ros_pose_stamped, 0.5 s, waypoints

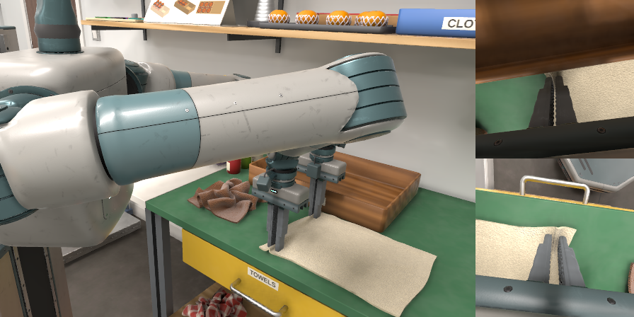R 442 155 16, 0 1 -100, -75 66 0, 11. L 572 312 16, 0 0 -100, 75 -67 0, 4. Base. Camera 324 -604 529, 2 93 -36, 100 -1 3
right_pose: {position: {x: 0.4421, y: 0.1548, z: 0.0156}, orientation: {x: -0.411, y: 0.912, z: 0.003, w: 0.001}}
right_gripper: {position: 0.0115}
left_pose: {position: {x: 0.5716, y: 0.3120, z: 0.0160}, orientation: {x: -0.913, y: -0.409, z: 0.000, w: 0.001}}
left_gripper: {position: 0.0044}
base: {forward: 0.0000, left: 0.0000, turn_left: 0.000}

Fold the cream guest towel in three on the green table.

right_pose: {position: {x: 0.4469, y: 0.1503, z: 0.0127}, orientation: {x: -0.410, y: 0.912, z: -0.001, w: 0.002}}
right_gripper: {position: 0.0043}
left_pose: {position: {x: 0.5719, y: 0.3120, z: 0.0139}, orientation: {x: -0.913, y: -0.408, z: 0.000, w: 0.001}}
left_gripper: {position: 0.0041}
base: {forward: 0.0001, left: 0.0000, turn_left: -0.001}
